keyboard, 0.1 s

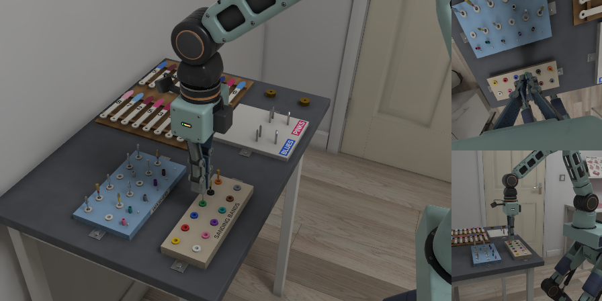R -30 611 698, 0 100 0, 42 0 91, 4. Base. Camera 686, 1 61 79, 100 -2 0

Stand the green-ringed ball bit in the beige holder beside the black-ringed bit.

> a1 f2 x4
